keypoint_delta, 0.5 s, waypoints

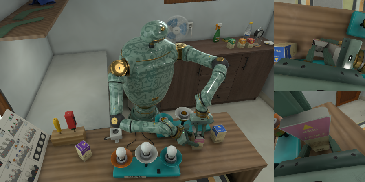R 310 901 682, 85 53 -1, -1 0 -100, 54. L 325 840 684, 0 97 -25, -100 0 1, 29. Base. Camera 949, -2 61 79, 100 3 0

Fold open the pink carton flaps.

R500499500501501496501501505 L501507491503504523494504522 B500500500
